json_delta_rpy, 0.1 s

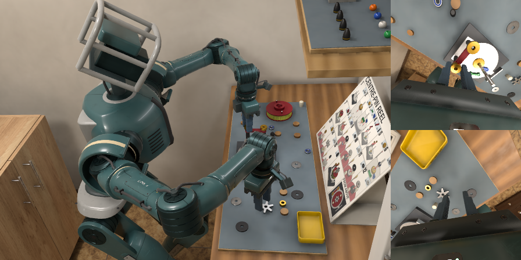R 445 -177 104, 0 0 -100, -51 -86 0, 33. L 392 163 116, -1 0 -100, 39 -92 0, 24. Base. Camera 452 -965 976, -17 78 -60, 99 13 -11

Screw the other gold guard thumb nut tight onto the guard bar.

{"left": {"rotation": {"roll": 0.1, "pitch": -0.2, "yaw": -11.8}, "grip": 0.13}}
